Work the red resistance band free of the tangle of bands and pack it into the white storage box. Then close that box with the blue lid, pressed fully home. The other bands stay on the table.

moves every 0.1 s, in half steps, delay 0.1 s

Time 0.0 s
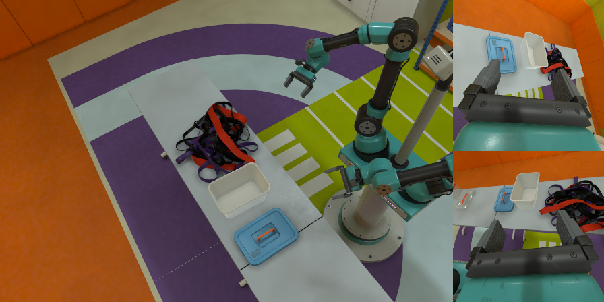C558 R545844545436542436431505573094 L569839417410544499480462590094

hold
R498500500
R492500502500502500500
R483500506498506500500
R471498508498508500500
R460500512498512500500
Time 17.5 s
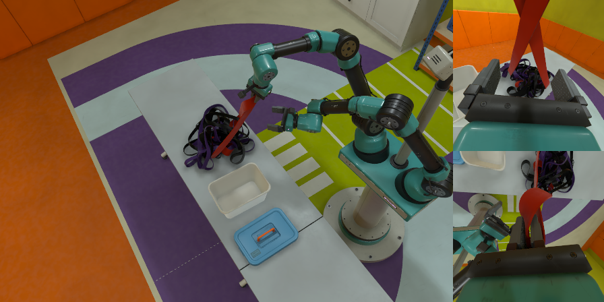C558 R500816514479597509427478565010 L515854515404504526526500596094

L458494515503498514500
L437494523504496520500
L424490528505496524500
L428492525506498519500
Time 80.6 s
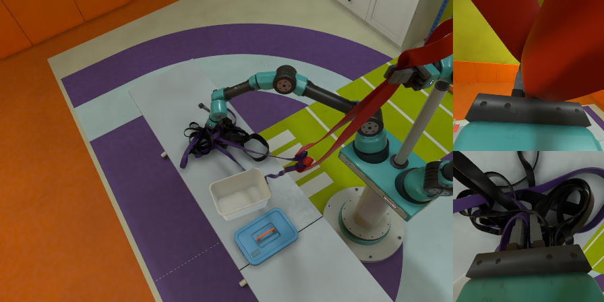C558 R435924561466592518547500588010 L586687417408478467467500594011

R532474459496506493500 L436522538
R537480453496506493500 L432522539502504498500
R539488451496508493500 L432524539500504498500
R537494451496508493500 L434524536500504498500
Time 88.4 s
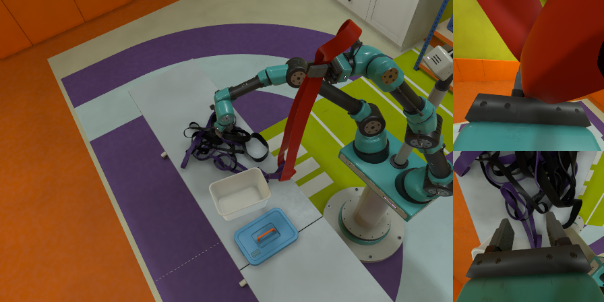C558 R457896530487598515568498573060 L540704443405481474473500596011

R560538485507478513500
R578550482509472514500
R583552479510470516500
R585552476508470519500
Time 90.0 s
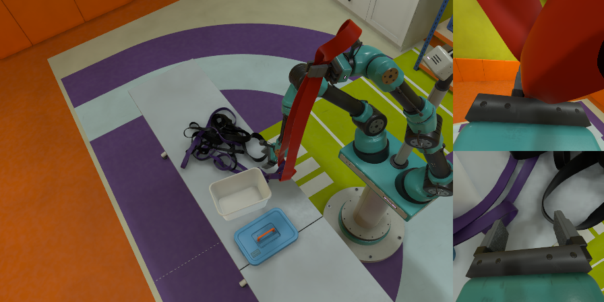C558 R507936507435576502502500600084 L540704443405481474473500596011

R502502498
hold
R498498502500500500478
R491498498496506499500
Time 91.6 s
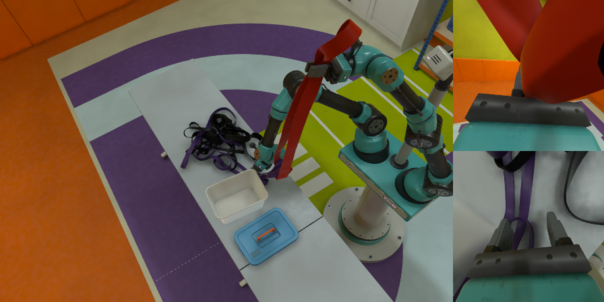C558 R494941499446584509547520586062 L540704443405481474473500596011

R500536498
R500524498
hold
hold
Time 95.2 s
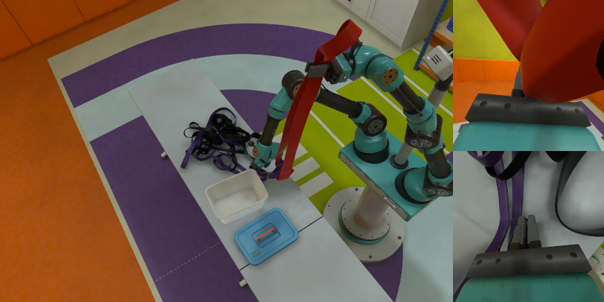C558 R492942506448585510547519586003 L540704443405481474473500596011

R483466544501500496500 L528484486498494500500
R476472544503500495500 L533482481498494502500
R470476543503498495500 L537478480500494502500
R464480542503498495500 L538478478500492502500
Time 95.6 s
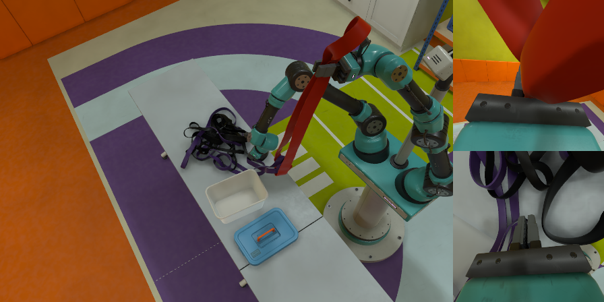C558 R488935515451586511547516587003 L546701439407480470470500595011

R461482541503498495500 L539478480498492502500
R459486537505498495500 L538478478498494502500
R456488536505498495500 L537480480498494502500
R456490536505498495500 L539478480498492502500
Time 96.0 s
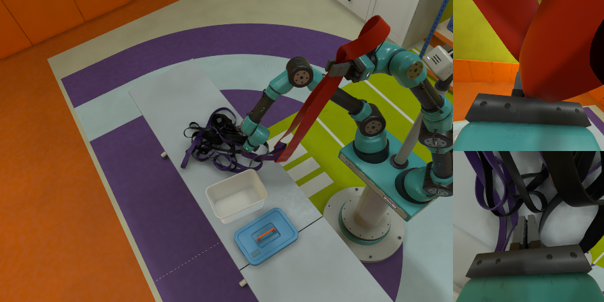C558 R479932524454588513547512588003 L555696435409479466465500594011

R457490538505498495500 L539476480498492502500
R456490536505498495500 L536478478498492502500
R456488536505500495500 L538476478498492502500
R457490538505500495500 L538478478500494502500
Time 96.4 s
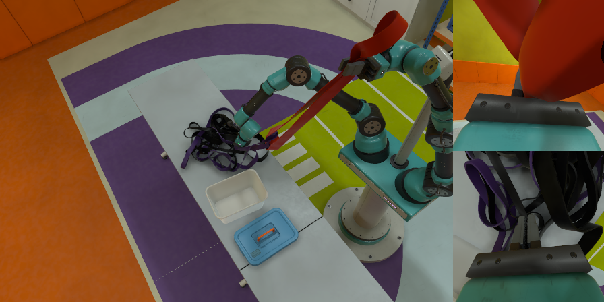C558 R470929532457589515546507588003 L563692430411477461459501591011

R457490538505498495500 L538478478498494502500
R457490538505498495500 L540476477499492504500
R457492538505500493500 L541476479498492502500
R458496535507500494500 L540474477498492502500
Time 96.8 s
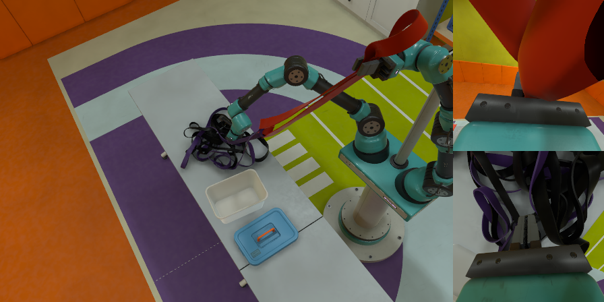C558 R460926539461591516545504589003 L571688426414475456455500589011

R466498532507500494500 L542474475498492502500
R480502521 L544474475498492502500
L546472474499492504500
L544474475497494505500
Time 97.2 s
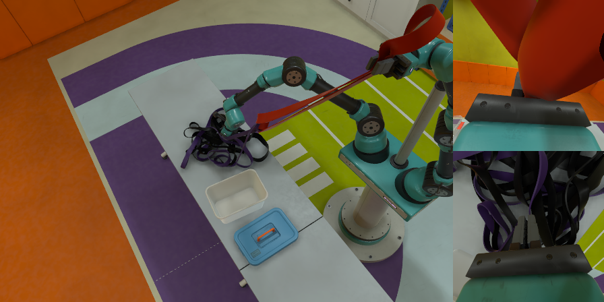C558 R455924544463591516545502589003 L579683422416474452450500587012

L538476478497494505500
L525482485
hold
hold
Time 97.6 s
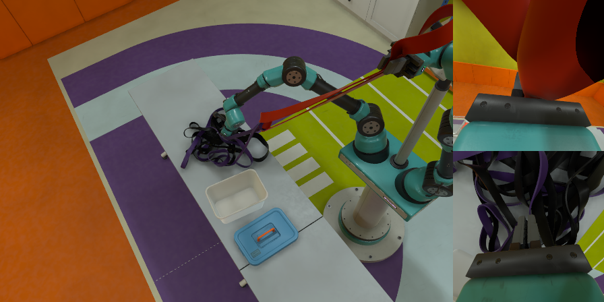C558 R455924544462591516545502589003 L584681419418472450448500585012

hold
hold
hold
hold
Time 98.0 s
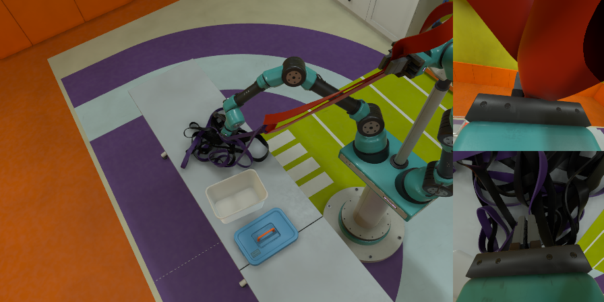C558 R454924544463591517545502589003 L584680418418471450448500585011

hold
hold
hold
hold
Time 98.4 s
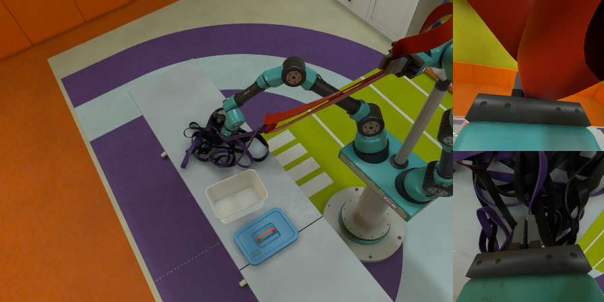C558 R454924544463591517545502589003 L584680418418471450448500585011

hold
hold
hold
hold
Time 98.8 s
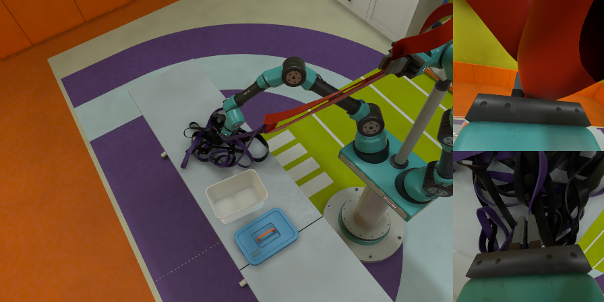C558 R454924544463591517545502589003 L584680418418471450448500585011

L512494489498496500500
L521494483498494500500
L525492481500494502500
L522492479500494500500
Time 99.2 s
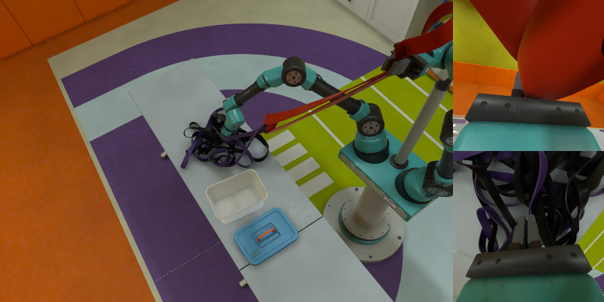C558 R454924544463591517545502589003 L586680417420471448446500584011

L520492479498494500500
L524490479498492502500
L524490479498492500500
L522492479498494500500
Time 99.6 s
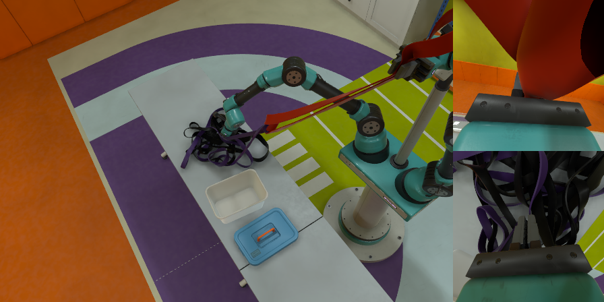C558 R454924544462591516545502589003 L590680413422471445442500582012

L524492477500492502500
L524490479500492500500
L524490479498492500500
L526490476498492502500
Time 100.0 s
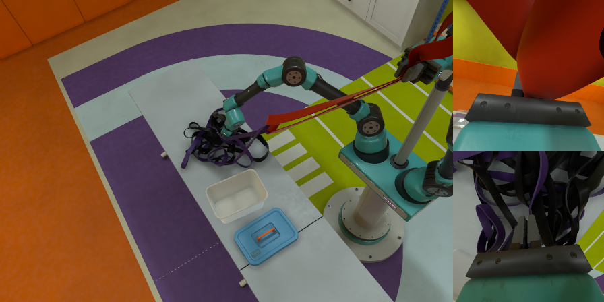C558 R455924544462591516545502590003 L593679410424472441439500579012

L522492479498494500500
L513496485500494500500
L513498485500494500500
L514498487498494500500
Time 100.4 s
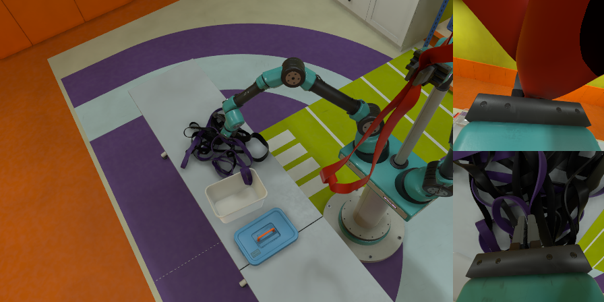C558 R454925545463591518546501589003 L598678405427471438435499576011

R502500500502498498500 L508498490
R500500500
R500500500502500500500
hold
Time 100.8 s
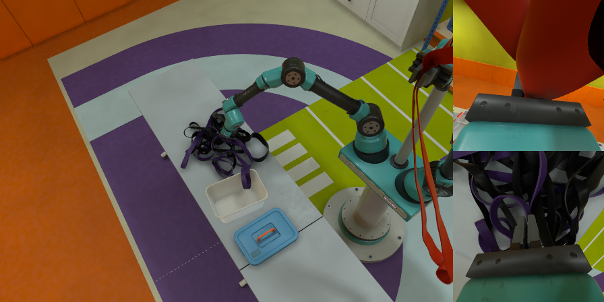C558 R454925545464591518545500589003 L599678404429470436433500574011

hold
hold
hold
hold
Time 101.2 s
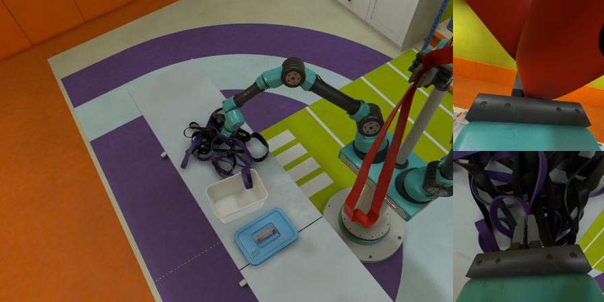C558 R454925545463591518545500589003 L599678404429471436433500575011

hold
hold
hold
hold
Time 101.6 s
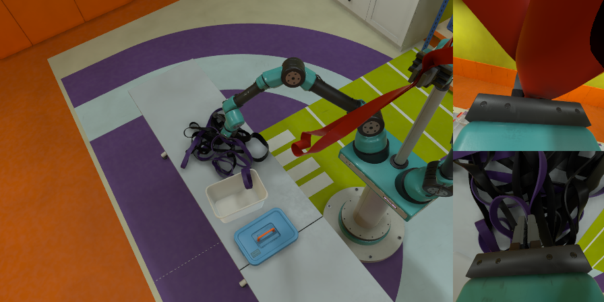C558 R454925545463591518545500589003 L599678404429471436433500575011

hold
hold
hold
hold
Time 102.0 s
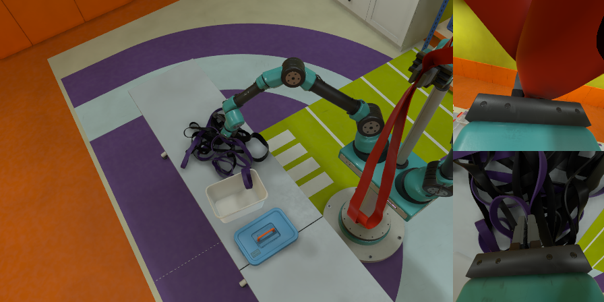C558 R454925545463591518545500589003 L599678404429471436433500575011

hold
hold
R500474498502498502500 L499510496502498498500
R499448494505498503500 L500520490504496497500
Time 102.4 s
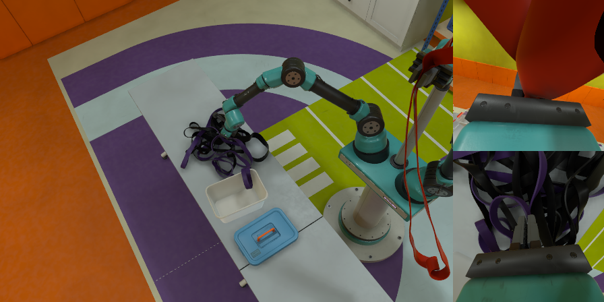C558 R454925545463591518545500589003 L599678404429471436433500574011

R498426492505500505500 L501526484505494497500
R496416491506500507500 L495530485505494495500
R496408491506498509500 L496530482505492495500
R496412491506498509500 L498530482505492495500
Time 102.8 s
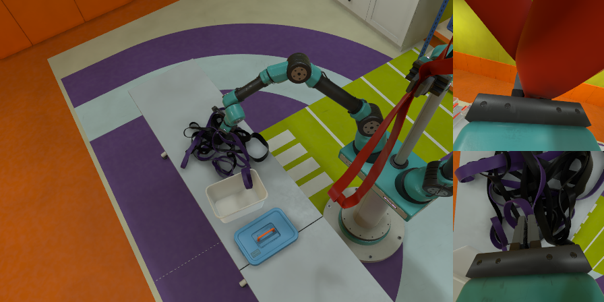C558 R454908543458588521545500589003 L599684400431475432430499571011

R496410491506500509500 L497530484505492495500
R498408490506500507500 L498530482505492495500
R498410490506498507500 L495540476505492497500
R496410491506498509500 L496550472505492497500
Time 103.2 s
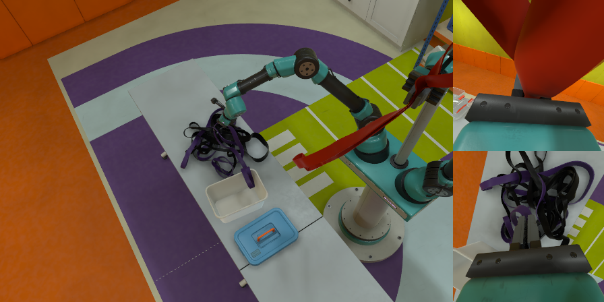C558 R453888541452585523544500590003 L598692397434481427426499567011

R494410491506498509500 L495556468505492495500
R494410493506500509500 L494558469505492495500
R494410493506500509500 L494558469505492495500
R493410495506498507500 L495558468507494494500
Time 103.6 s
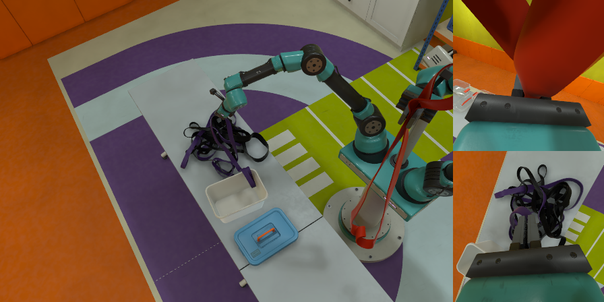C558 R452868539446580526544500590003 L597704390438485423422499562011

R491412498506498507500 L494560469507494494500
R490414500506498509500 L494560469505492495500
R490420500506498509500 L494560469505492497500
R490420502504500509500 L495560468507492496500
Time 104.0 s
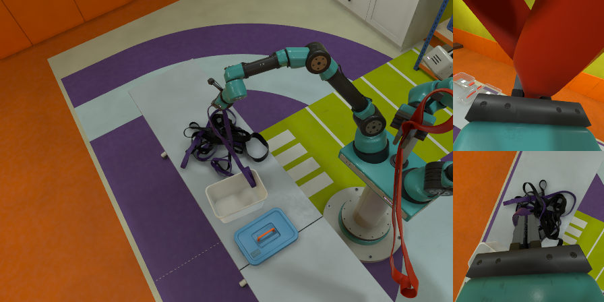C558 R450848538441575528543500590003 L595718383442491419419499558011

R488422502504500507500 L494560469507492494500
R489422504506498507500 L495560466505492495500
R489426504506498509500 L495558468505492495500
R487424505504498509500 L495558468507492494500
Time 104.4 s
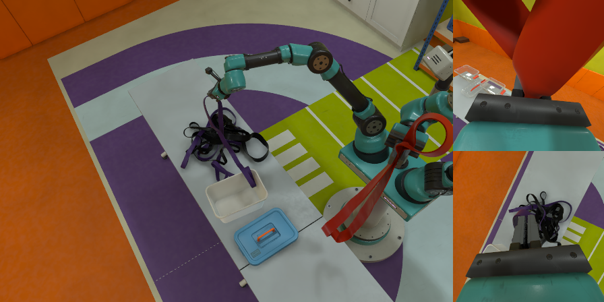C558 R447831539436571530543500590003 L594731376447496415415499553011

R485424505504498509500 L494560469507492494500
R485424507506500507500 L494560469505494497500
R485424507506500507500 L494556471504494497500
R487424507504498509500 L494550473503494495500
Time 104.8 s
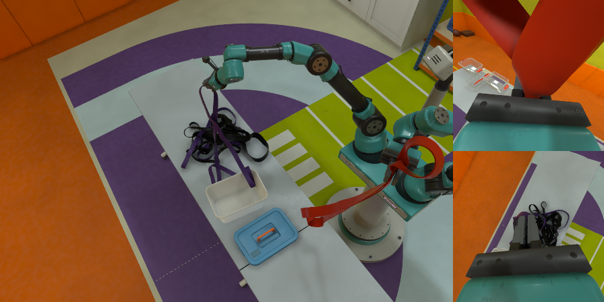C558 R444814540432566532543500590003 L593745369451502413413499549011

R487424507504498509500 L496540478
R485422507506498509500 L498534482
R485426507506498509500 L499530484
R485424507506498509500 L497528486
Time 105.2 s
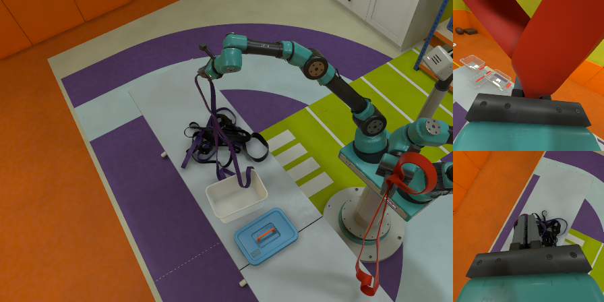C558 R441797542427560533542500591003 L592754364453503412412500547011

R483422508507496515500 L495528485
R483426508507494523500 L497526486
R487436505507494523500 L499524486
R490450502506492521500 L498522488
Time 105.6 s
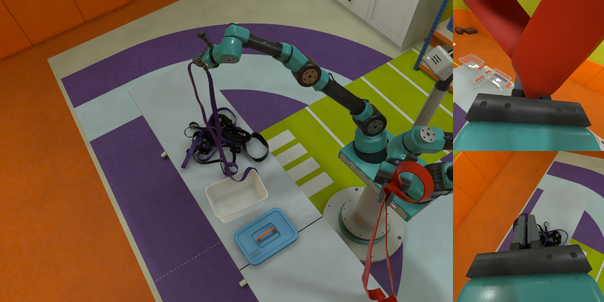C558 R438781543419549533539501592003 L591760361453503412412500547011

R490458502506492519500 L497512495
R493456506504494520500
R490462502504492520500
R491458504504492522500 L502498500
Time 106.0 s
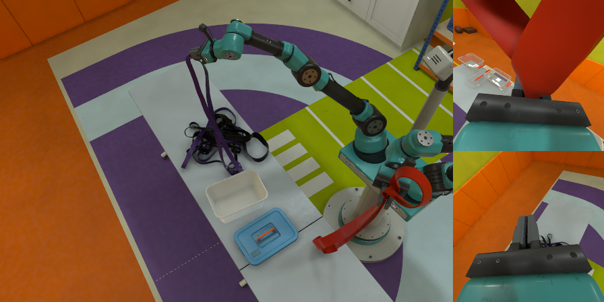C558 R436772544412535531534503594003 L591763360453504412412500547011

R490458502504492522500
R492456500505490524500
R492448502507488525500
R491448504508488527500
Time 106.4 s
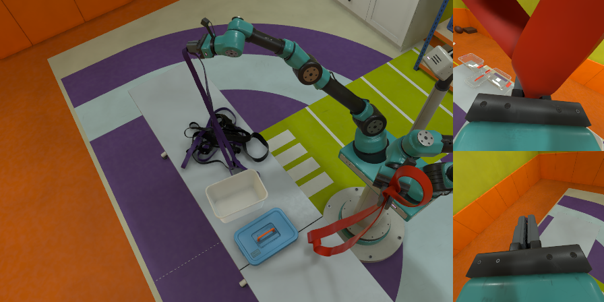C558 R434762544405519527528505596003 L591762360453504412412500547011

R492468502504492518500
hold
R500500498500498502500
hold
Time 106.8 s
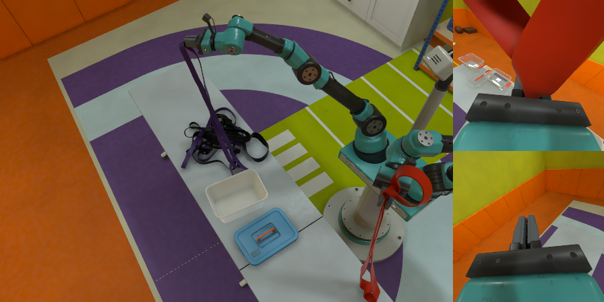C558 R432757545403509523524505597003 L591762360453503412412500547011

hold
hold
hold
hold
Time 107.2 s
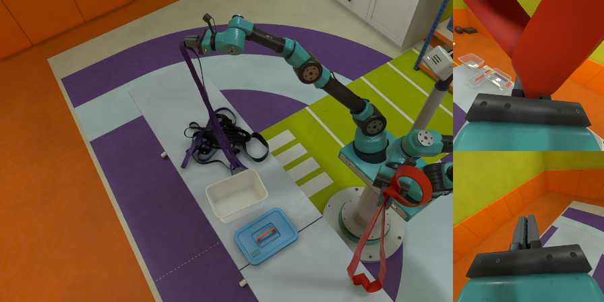C558 R433756545403508523524505597003 L591762360453503412412500547011

hold
hold
hold
hold
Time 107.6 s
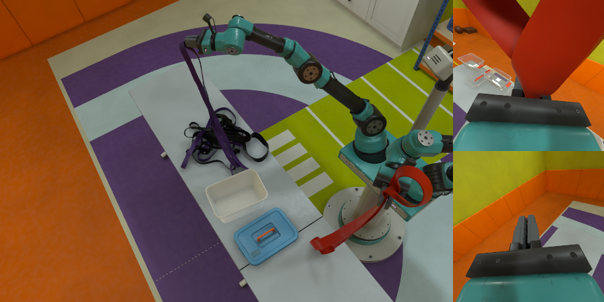C558 R433756545403508523524505597003 L591763360453504412412500547011

hold
hold
hold
hold
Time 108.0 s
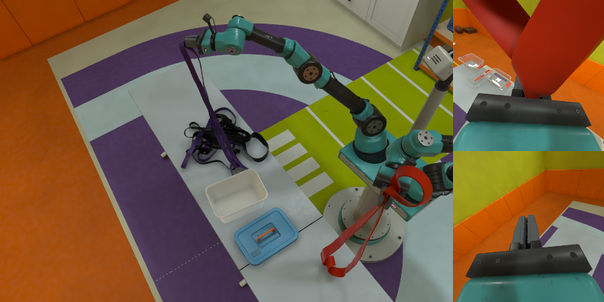C558 R433756545403508523524505597003 L591762360453503412412500547011

hold
hold
hold
hold
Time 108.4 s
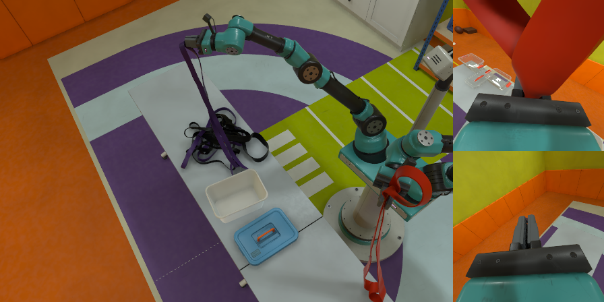C558 R433756545403508523524505597003 L591762360453503412412500547011

hold
hold
hold
hold
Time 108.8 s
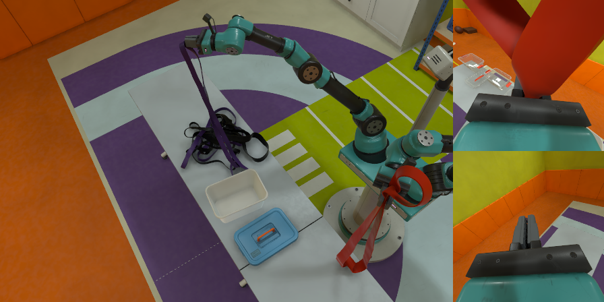C558 R433756545403508523524505597003 L591763360453504412412500547011

hold
hold
hold
hold
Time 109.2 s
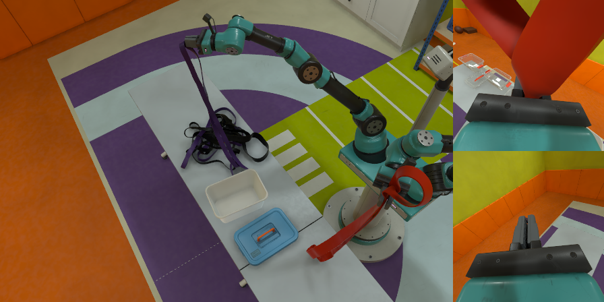C558 R433756545403508523524505597003 L591762360453504412412500547011

hold
hold
hold
hold
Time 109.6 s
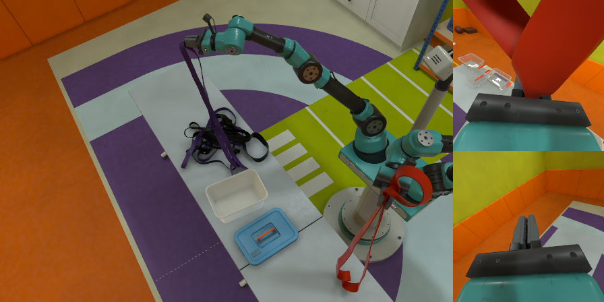C558 R433756545403508523524505597003 L591762360453503412412500547011

hold
hold
hold
hold
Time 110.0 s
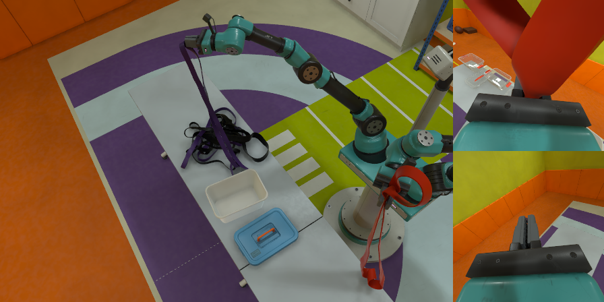C558 R433756545403508523524505597003 L591763360453504412412500547011

hold
hold
hold
hold
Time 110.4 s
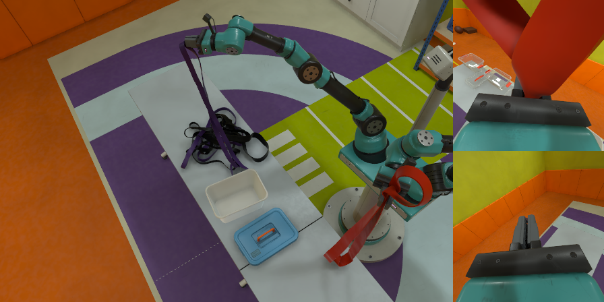C558 R433756545403508523524505597003 L591762360453504412412500547011

hold
hold
hold
hold
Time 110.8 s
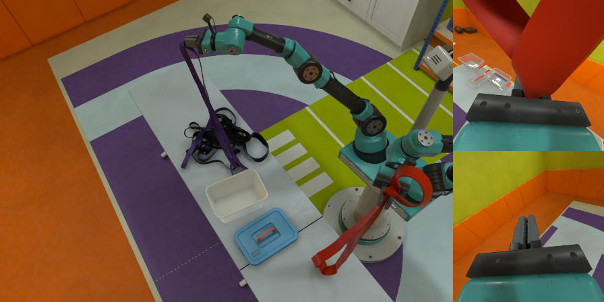C558 R433756545403508523524505597003 L591762360453503412412500547011

hold
hold
hold
hold
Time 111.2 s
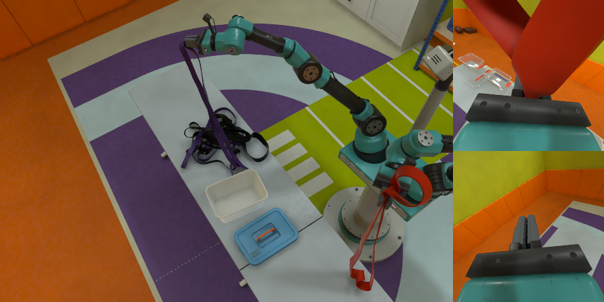C558 R433756545403508523524505597003 L591763360453503412412500547011

hold
hold
hold
hold
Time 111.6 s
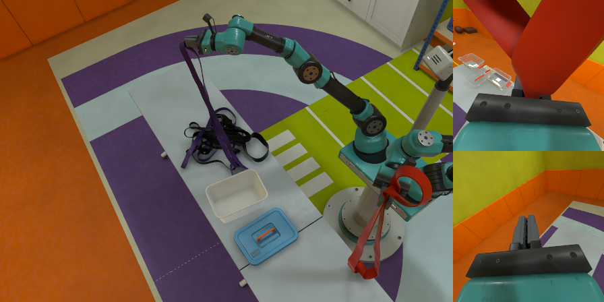C558 R433756545403508523524505597003 L591762360453504412412500547011

hold
hold
R494522501499500494500
R488548502495502487500
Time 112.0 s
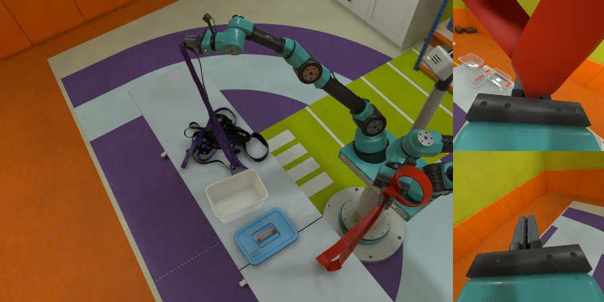C558 R433757545403509523524505597003 L591762360453504412412500547011

R484572503494502483500
R484582503496504478500
R484586503495504476500
R482590504493504477500
